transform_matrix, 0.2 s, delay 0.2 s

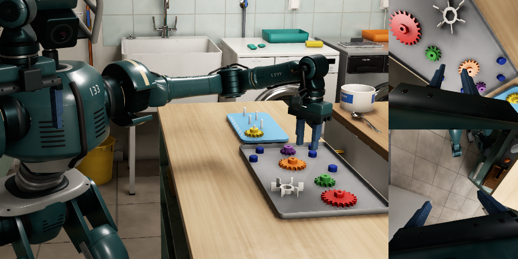R 350 -226 294, 0 0 -100, 0 100 0, 110. L 418 532 99, -1 -1 -100, -100 4 0, 39. Base. Camera 1223 -627 603, -70 64 -32, 68 74 0
right matrix: -1.000 -0.001 0.001 0.350 -0.001 1.000 0.000 -0.226 -0.001 0.000 -1.000 0.294; gripper: 0.110
left matrix: -0.041 -0.999 -0.005 0.418 -0.999 0.041 -0.005 0.532 0.005 0.005 -1.000 0.099; gripper: 0.039
base: 0.000 0.000 0.000

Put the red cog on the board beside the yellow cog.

right matrix: -1.000 0.000 0.001 0.350 0.000 1.000 0.000 -0.226 -0.001 0.000 -1.000 0.294
left matrix: 0.051 -0.999 -0.001 0.513 -0.999 -0.051 -0.001 0.491 0.001 0.002 -1.000 0.095
